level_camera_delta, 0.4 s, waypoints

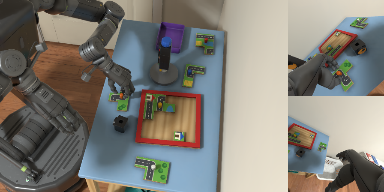R -239 879 532, 0 100 0, 88 0 -48, 96, tips 15 -12 123, 21 106 124, 4 106 125, -13 107 122, -28 104 102. L -85 1122 787, 0 100 0, -95 0 32, 26, tips 15 -27 124, 24 -67 125, 6 -69 125, -10 -40 65, -21 -39 59. Base. Camera 1162, 0 82 57, 100 -1 0

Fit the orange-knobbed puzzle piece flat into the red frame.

R500500500 L501511500500500500487t500494500i500509500m500507500r500499501l500500501 B500500500
